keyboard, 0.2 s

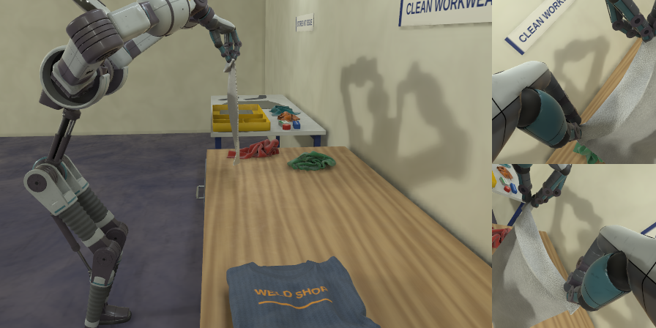R -61 76 1673, 28 96 4, 67 -23 70, 0, tips 19 47 153, 30 56 152, 6 63 154. L -69 73 1893, 29 96 1, -88 26 40, 0, tips 18 -44 154, 25 -64 155, 5 -64 154. Base. Camera 1417, 0 29 96, 100 0 0

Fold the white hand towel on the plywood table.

R> r1 s1
